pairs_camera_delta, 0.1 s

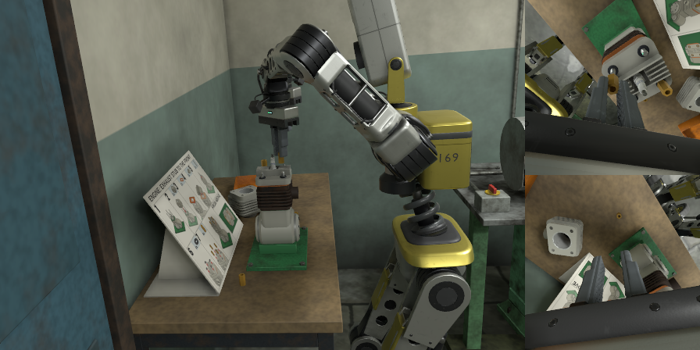R 68 -150 1483, 8 95 30, 83 10 -54, 22. L 47 -61 1241, 8 95 30, -59 -20 78, 13. Base. Camera 616, -8 -95 -30

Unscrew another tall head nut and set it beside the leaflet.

R: position x=-15 y=+11 z=-38 rotation rx=+1.9 ry=+22.4 rz=+7.0 | L: position x=-15 y=+3 z=-26 rotation rx=+0.4 ry=+4.3 rz=+1.3 grip=-7 | base forward=+0 left=+0 turn_left=+0.0
